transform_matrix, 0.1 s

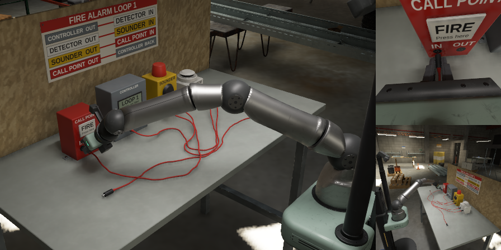R 751 417 50, 71 0 -71, 0 -100 0, 12. Camera -378 1215 857, 58 -67 -47, -76 -66 0
matrix: 0.706 0.005 0.709 0.751 0.005 -1.000 0.002 0.417 0.709 0.003 -0.706 0.050; gripper: 0.012

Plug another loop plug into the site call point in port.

matrix: 0.704 0.005 0.710 0.760 0.004 -1.000 0.002 0.417 0.710 0.001 -0.704 0.051; gripper: 0.000
